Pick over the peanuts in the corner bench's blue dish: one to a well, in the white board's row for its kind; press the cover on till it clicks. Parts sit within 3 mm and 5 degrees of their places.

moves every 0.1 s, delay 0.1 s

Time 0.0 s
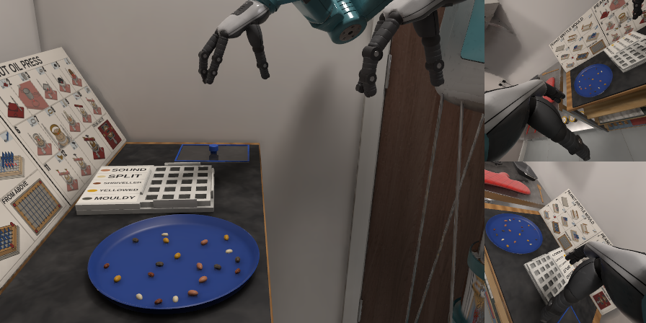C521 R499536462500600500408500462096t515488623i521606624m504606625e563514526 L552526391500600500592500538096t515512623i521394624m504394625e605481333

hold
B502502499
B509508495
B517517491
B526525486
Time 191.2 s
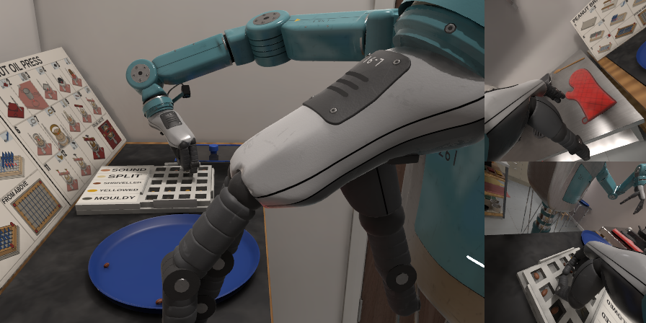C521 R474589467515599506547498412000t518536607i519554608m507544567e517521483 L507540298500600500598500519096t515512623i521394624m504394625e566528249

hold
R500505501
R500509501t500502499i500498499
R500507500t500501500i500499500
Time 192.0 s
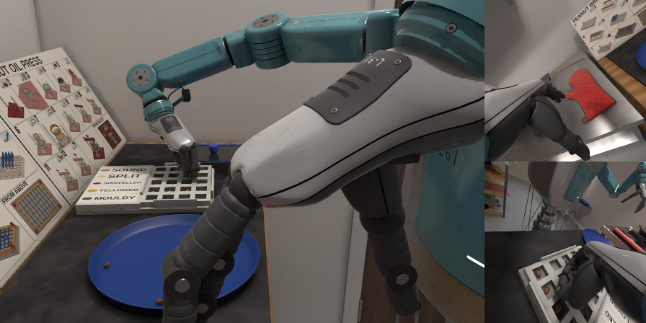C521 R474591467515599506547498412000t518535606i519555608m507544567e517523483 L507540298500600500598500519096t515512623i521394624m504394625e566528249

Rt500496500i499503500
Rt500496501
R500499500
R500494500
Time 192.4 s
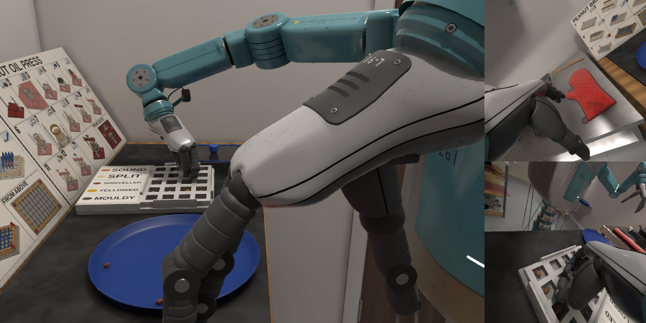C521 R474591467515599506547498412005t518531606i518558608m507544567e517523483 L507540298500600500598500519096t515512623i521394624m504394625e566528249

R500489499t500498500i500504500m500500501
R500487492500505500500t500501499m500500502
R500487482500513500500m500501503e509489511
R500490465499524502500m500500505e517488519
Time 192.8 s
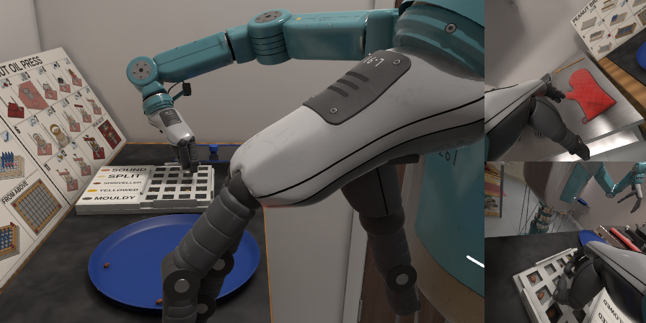C521 R474587465515599506542499409008t518530606i518562608m507544569e518521484 L507540298500600500598500519096t515512623i521394624m504394625e566528249

R500494450498534503500m500500505e524491524
R500496443498539503500e523494522
R501496442499539503500e521494518
R501497445499537503500e515493512
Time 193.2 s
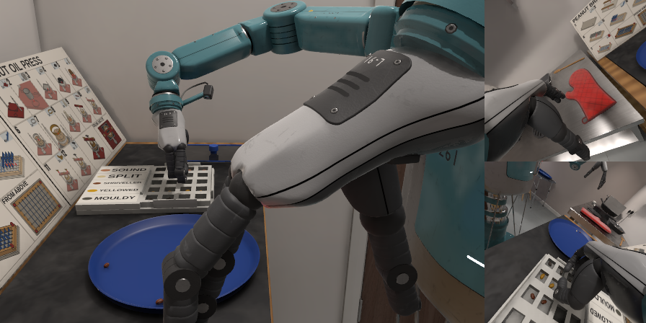C521 R473585444513599498495499400007t518532606i518563608m507544574e526516492 L507540298500600500598500519096t515512623i521394624m504394625e566528249

R501497449499535503500
R501498456499531503500
R501499463499525503500
R501500468499521503500
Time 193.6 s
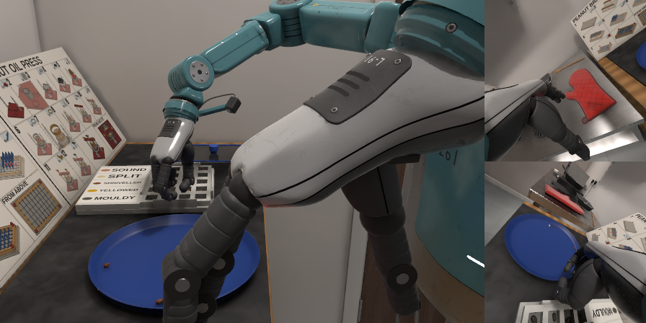C521 R473584424507600494450498414007t518532606i518563608m507544574e529513495 L507540298500600500598500519096t515512623i521394624m504394625e566528249

R501500470500519502500
R502500469500520501500e485499486
R501501468501522501500e483512485
R500501467501523502500e481519483
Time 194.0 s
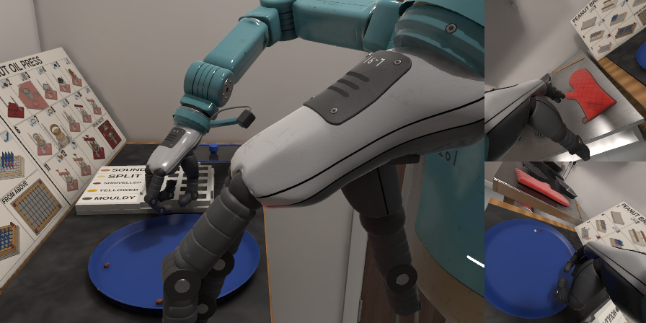C521 R474584410503600493427498431007t518532606i518563608m507544574e524509490 L507540298500600500598500519096t515512623i521394624m504394625e566528249

R499500464501525502500e475516473
R500501455501531502500
R500502446502537503500
R501504440502539503500e460512412
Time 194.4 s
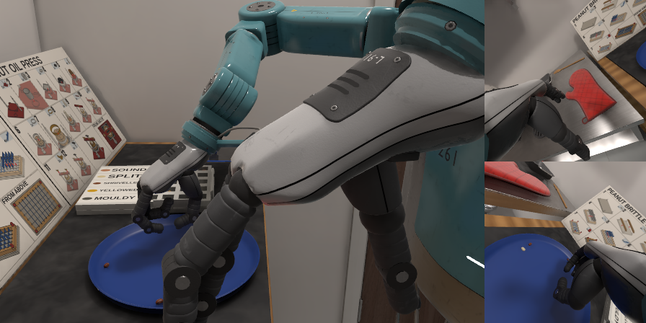C521 R473584393499600495406497466007t518532606i518563608m507544574e513516477 L507540298500600500598500519096t515512623i521394624m504394625e565528249

R502506443502537502500
R503514457502529501500
R502520474502518501500
R500515489501508501500
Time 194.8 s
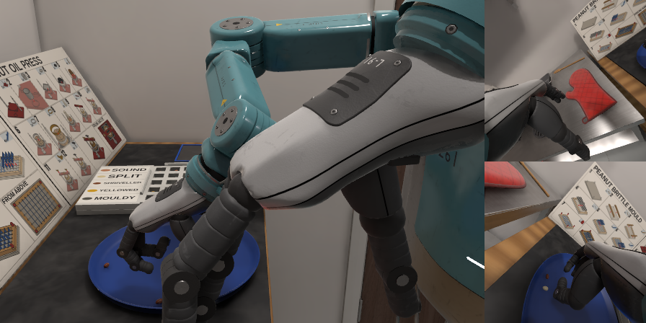C521 R473589373495600500401495512007t518532606i518563608m507544574e500522443 L507540297500600500598500519096t515512623i521394624m504394625e565528249

R500506497
hold
R500500500500500500500
R499502499
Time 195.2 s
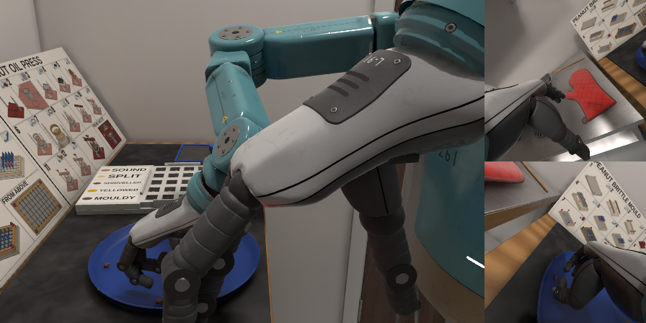C521 R473591371494600501401494516007t518532606i518563608m507544574e500525437 L507540298500600500598500519096t515512623i521394624m504394625e565528249

R499509497
R499515495
R499512496
R499507498
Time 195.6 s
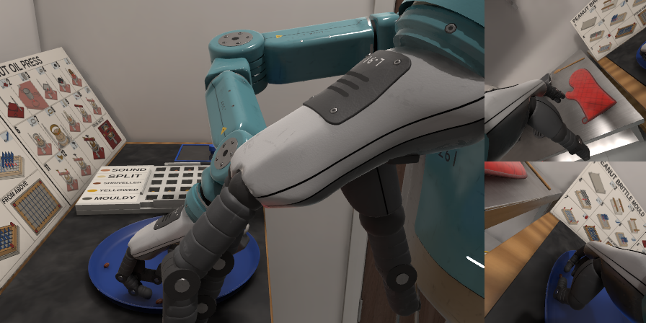C521 R473595370495600501401495516007t518532606i518563608m507544574e500527436 L507540298500600500598500519096t515512623i521394624m504394625e565529249

hold
hold
Rt500503501i500496500
Rt500505501i500495500
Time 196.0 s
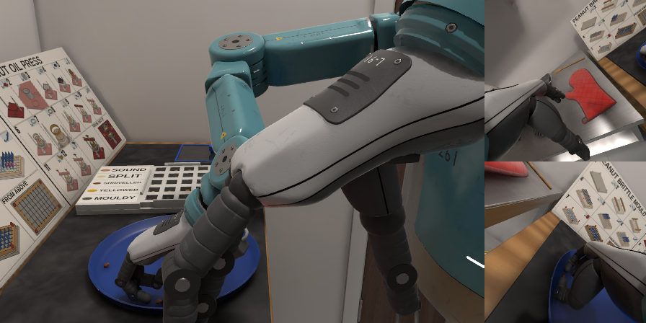C521 R473596369494600501401494516007t518532606i518562608m507544574e500529435 L507540298500600500598500519096t515512623i521394624m504394625e565528249

Ri500495500
Ri501495500
Rt500501500i501495500
Rt500501500i501495500
